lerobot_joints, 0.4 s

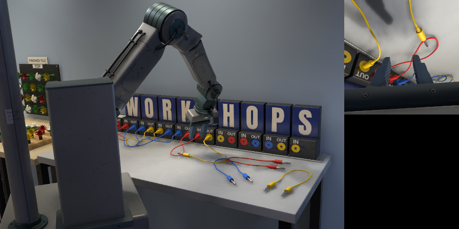R joints 93 36 35 108 12 34 -85, 360 -429 962, 46 8 -88, -19 98 -1, 38. Torso joints 544. Base. Camera -927 18 1371, 94 -26 -23, -28 -96 -5
{"j1.pos": 93.1, "j2.pos": 36.1, "j3.pos": 35.3, "j4.pos": 107.7, "j5.pos": 12.3, "j6.pos": 34.2, "j7.pos": -85.4, "grip.pos": 34, "t1.pos": 543.6, "forward.pos": 0.0, "left.pos": 0.0, "turn_left.pos": 0.0}

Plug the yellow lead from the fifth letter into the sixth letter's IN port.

{"j1.pos": 97.4, "j2.pos": 39.1, "j3.pos": 39.3, "j4.pos": 105.6, "j5.pos": 5.0, "j6.pos": 46.2, "j7.pos": -101.7, "grip.pos": 34, "t1.pos": 543.6, "forward.pos": -0.1, "left.pos": 0.0, "turn_left.pos": 0.0}
